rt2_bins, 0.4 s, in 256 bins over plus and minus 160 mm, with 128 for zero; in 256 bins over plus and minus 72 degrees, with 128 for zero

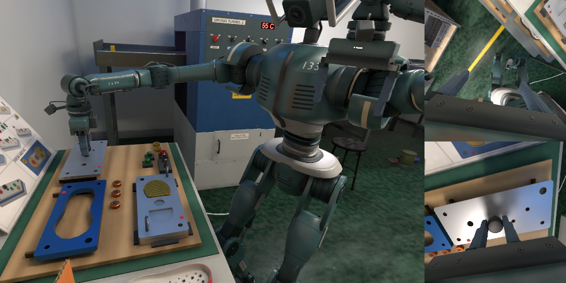R 543 -443 74, -1 0 -100, -46 -89 0, 31. L 216 192 334, 0 0 -100, 0 -100 0, 110. Base. Camera 771 347 444, -66 -63 -40, -71 70 6

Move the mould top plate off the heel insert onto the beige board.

0 69 153 129 128 128 128 255 128 128 128 128 128 128 0 128 128 128
